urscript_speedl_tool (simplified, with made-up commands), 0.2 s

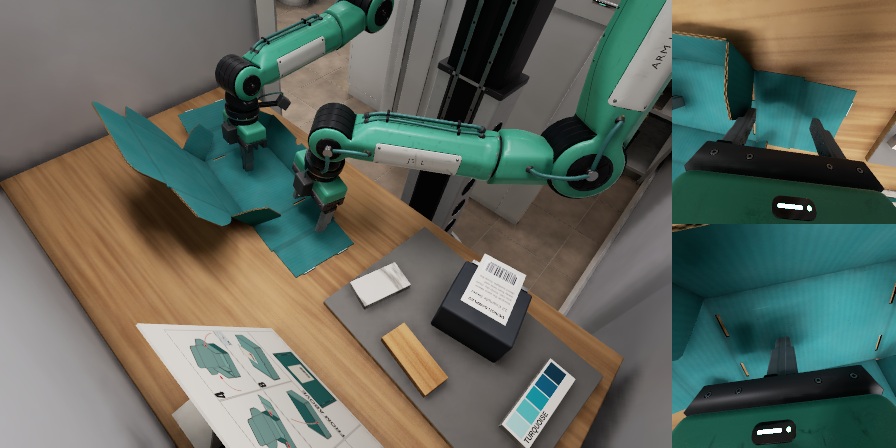R -167 626 659, -2 99 -12, 60 -8 -80, 0. L -17 592 503, -18 98 6, 54 14 -83, 80. Base. Camera 642, 5 78 62, 100 -6 0

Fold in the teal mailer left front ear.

right: speedl(in_tool([0.000, 0.000, 0.000, 0.00, 0.00, 0.00]), a=5)
right: rq_move(255)
left: speedl(in_tool([-0.054, 0.029, 0.018, -0.22, 0.31, 0.09]), a=5)
left: rq_move(34)
set_base([0.000, 0.000, 0.00])
